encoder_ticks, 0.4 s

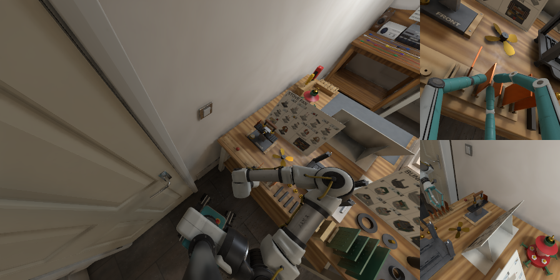R joints 116 14 -125 133 -127 97 54, 493 -125 83, 73 -31 -61, -37 -93 2, 14, tips 0 -13 200, 12 7 199, -12 7 199. Torso joints 290. Base. Camera 106 30 995, 39 26 -88, 54 -84 0
3371,2212,629,3561,601,3149,2657,14,0,-13,200,12,7,199,-12,7,199,290,0,0,2048

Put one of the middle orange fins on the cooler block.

3370,2213,627,3559,597,3146,2656,7,0,-7,200,9,5,200,-8,4,199,290,0,0,2048
